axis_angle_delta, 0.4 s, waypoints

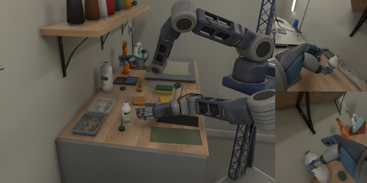R 585 -646 178, 86 -49 -12, -48 -87 9, 81, tips 13 -10 103, 18 89 104, 3 90 105, -11 90 102. L 698 -281 83, 42 -89 -19, -91 -42 -4, 57, tips 13 -5 105, 18 -74 105, 3 -75 105, -10 -75 102. Camera 1215 434 542, -52 -76 -40, -83 56 0

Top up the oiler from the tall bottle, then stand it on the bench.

right position: 1.0 -0.7 -1.5; rotation: -0.02 -0.99 0.13 10.9
left position: 0.4 -1.0 -1.7; rotation: -0.29 0.16 0.95 6.5; gripper: 5.7; thumb: 0.0 0.0 0.0; index: 0.0 -0.1 0.0; middle: 0.0 0.1 0.0; ring: 0.0 0.0 0.0
